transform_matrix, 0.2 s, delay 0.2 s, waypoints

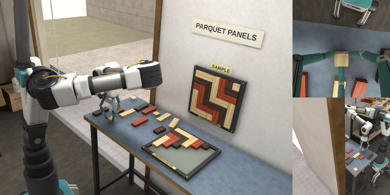R 412 -32 31, 0 0 -100, 23 97 0, 36, tips 0 -25 200, 22 13 199, -20 12 199. Base. Camera -162 -1114 797, 53 71 -46, 81 -58 5
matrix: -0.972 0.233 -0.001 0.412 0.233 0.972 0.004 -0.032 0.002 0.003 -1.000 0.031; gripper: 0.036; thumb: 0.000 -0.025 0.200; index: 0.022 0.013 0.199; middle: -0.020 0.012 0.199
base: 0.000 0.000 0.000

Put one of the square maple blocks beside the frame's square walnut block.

matrix: -0.896 0.444 -0.004 0.452 0.444 0.896 -0.004 -0.097 0.002 -0.005 -1.000 0.061; gripper: 0.021; thumb: 0.000 -0.020 0.198; index: 0.015 0.009 0.197; middle: -0.015 0.009 0.198
